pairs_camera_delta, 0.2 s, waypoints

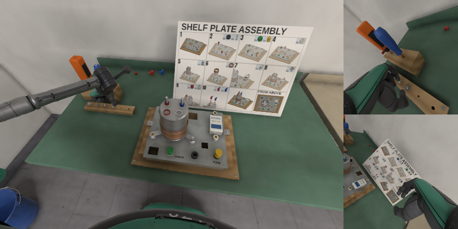R 388 -125 283, 1 62 78, -20 -77 61, 31, tips 15 24 124, 24 70 126, 6 70 125, -10 40 66, -22 39 59. L -290 -56 684, 1 62 78, 79 48 -39, 15, tips 18 -25 106, 17 -68 107, 6 -43 74, -9 -40 65, -22 -39 60. Base. Head 8 48. Camera 558, -1 -62 -78

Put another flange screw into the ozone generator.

R: position x=+0 y=+0 z=+0 thumb thumb_x=+0 thumb_y=+0 thumb_z=+0 index index_x=+0 index_y=+1 index_z=+0 middle middle_x=+0 middle_y=+0 middle_z=+0 ring ring_x=+0 ring_y=+0 ring_z=+0 little little_x=+0 little_y=+0 little_z=+0 | L: position x=+0 y=+7 z=+9 rotation rx=+0.1 ry=+0.2 rz=+0.2 grip=-1 thumb thumb_x=+0 thumb_y=-1 thumb_z=+0 index index_x=+0 index_y=+0 index_z=+0 middle middle_x=+0 middle_y=+0 middle_z=+0 ring ring_x=+0 ring_y=+0 ring_z=+0 little little_x=+0 little_y=+0 little_z=+0 | base forward=+0 left=+0 turn_left=+0.0
